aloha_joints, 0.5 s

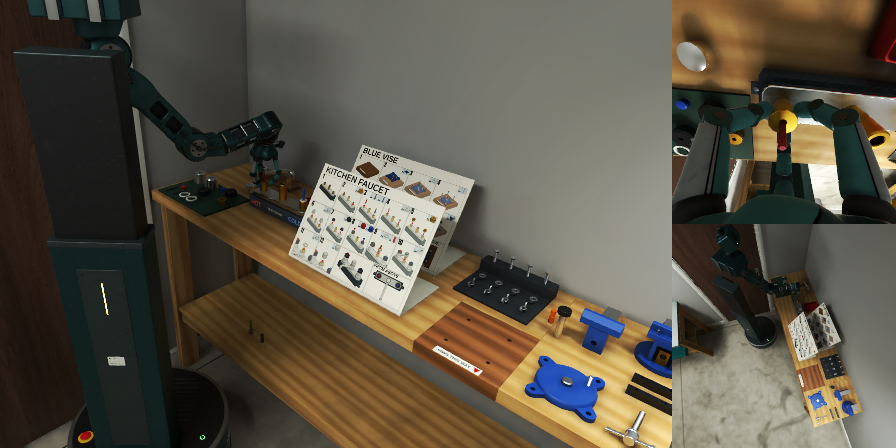R joints 57 32 73 39 -95 108, 399 -368 95, -1 1 -100, -93 -37 1, 30, tips 0 -24 151, 19 11 151, -21 12 152. Torso joints 833. Base. Camera -1285 -526 791, 89 -6 -45, -4 -100 5
[0.995, 0.552, 1.272, 0.678, -1.649, 1.891, 0.20, 0.000, -0.024, 0.151, 0.019, 0.011, 0.151, -0.021, 0.012, 0.152, 0.833, 0.000, 0.000, 0.000]

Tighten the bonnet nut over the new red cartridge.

[0.891, 0.391, 1.548, 0.178, -1.264, 2.881, 0.10, 0.000, -0.019, 0.149, 0.013, 0.007, 0.148, -0.013, 0.007, 0.148, 0.833, 0.000, 0.000, 0.000]
